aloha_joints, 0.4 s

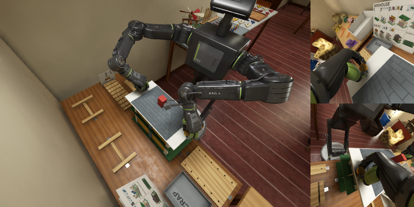R joints 101 37 -102 72 136 -94 -98, 476 -187 299, -1 -1 -100, -68 74 0, 22, tips 14 29 124, 24 66 125, 6 65 125, -10 40 63, -21 39 57. L joints 118 24 -122 98 87 -95 135, 508 186 299, 0 0 -100, -36 -93 0, 22, tips 16 -29 124, 24 -65 125, 6 -66 125, -10 -40 63, -21 -40 57. Torso joints 458. Base. Camera 833 249 939, -43 -38 -82, -69 72 4
[2.058, 0.419, -2.121, 1.712, 1.516, -1.655, 2.364, 0.22, 0.016, -0.029, 0.124, 0.024, -0.065, 0.125, 0.006, -0.066, 0.125, -0.010, -0.040, 0.063, -0.021, -0.040, 0.057, 1.755, 0.653, -1.780, 1.264, 2.369, -1.634, -1.712, 0.23, 0.014, 0.029, 0.124, 0.024, 0.066, 0.125, 0.006, 0.065, 0.125, -0.010, 0.040, 0.063, -0.021, 0.039, 0.057, 0.458, 0.000, 0.000, 0.000]

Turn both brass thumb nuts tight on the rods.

[2.122, 0.712, -2.151, 2.004, 1.177, -1.213, 1.656, 0.07, 0.015, -0.041, 0.121, 0.023, -0.058, 0.123, 0.006, -0.059, 0.123, -0.010, -0.041, 0.059, -0.021, -0.040, 0.054, 1.839, 0.911, -1.842, 1.621, 2.257, -1.122, -1.008, 0.07, 0.017, 0.043, 0.120, 0.023, 0.058, 0.123, 0.006, 0.061, 0.124, -0.010, 0.040, 0.059, -0.021, 0.039, 0.054, 0.458, 0.000, 0.000, 0.000]
